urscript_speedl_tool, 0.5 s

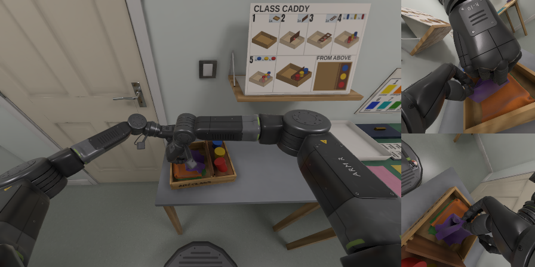R -70 498 352, 33 88 35, -91 39 -13, 0, tips 14 37 125, 24 51 125, 7 52 127, -10 43 56, -22 42 51. L -81 498 430, 39 92 6, -91 39 -13, 0, tips 15 -39 125, 25 -52 126, 6 -53 125, -10 -43 56, -22 -42 51. Base. Head 0 42. Camera 612, 0 70 72, 100 0 0

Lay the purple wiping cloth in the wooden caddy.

speedl(in_tool([0.003, 0.023, 0.011, -0.03, 0.01, -0.01]), a=5) # right
rq_move(255) # right
set_thumb([0.000, 0.000, 0.000]) # right
set_index([0.000, 0.000, 0.000]) # right
set_middle([0.000, 0.000, 0.000]) # right
set_ring([0.000, 0.000, 0.000]) # right
set_little([0.000, 0.000, 0.000]) # right
speedl(in_tool([0.000, 0.022, 0.011, -0.03, 0.02, -0.01]), a=5) # left
rq_move(255) # left
set_thumb([0.000, 0.000, 0.000]) # left
set_index([0.000, 0.000, 0.000]) # left
set_middle([0.000, 0.000, 0.000]) # left
set_ring([0.000, 0.000, 0.000]) # left
set_little([0.000, 0.000, 0.000]) # left
set_base([0.000, 0.000, 0.000])
set_head([0.00, 0.00])
